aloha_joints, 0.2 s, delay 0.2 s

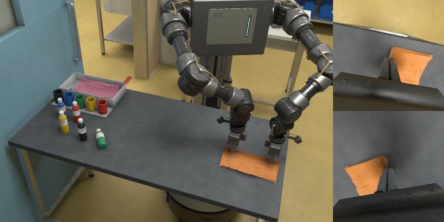R joints 74 -4 -115 84 -64 -14 116, 420 3 22, 0 0 -100, -89 46 0, 2. L joints 78 16 -119 85 -57 -8 42, 498 157 22, -1 0 -100, 89 -45 -1, 2. Torso joints 864. Base. Camera 1573 -422 1142, -79 8 -61, 9 100 1
[1.360, 0.280, -2.076, 1.475, -0.993, -0.144, 0.731, 0.02, 1.286, -0.069, -2.014, 1.466, -1.124, -0.239, 2.025, 0.02, 0.864, 0.000, 0.000, 0.000]

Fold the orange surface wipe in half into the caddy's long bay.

[1.410, 0.299, -2.025, 1.568, -1.066, -0.154, 0.873, 0.03, 1.359, -0.029, -1.983, 1.554, -1.167, -0.206, 1.991, 0.04, 0.864, 0.000, 0.000, 0.000]
